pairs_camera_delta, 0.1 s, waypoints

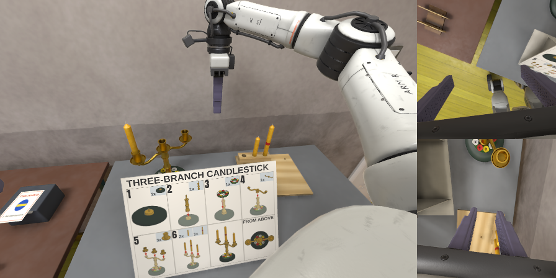R 28 -110 579, 0 80 60, -1 -60 80, 36. L -380 94 227, 0 80 60, 79 -37 49, 128. Base. Head -38 37. Camera 595, 0 -80 -60

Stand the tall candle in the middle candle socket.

R: position x=+55 y=-1 z=+24 rotation rx=-0.2 ry=+0.0 rz=-0.1 | L: position x=+0 y=+0 z=+0 rotation rx=+0.0 ry=+0.0 rz=+0.0 | base forward=-1 left=+0 turn_left=+0.0 | head pan=+0.1 tilt=+0.0
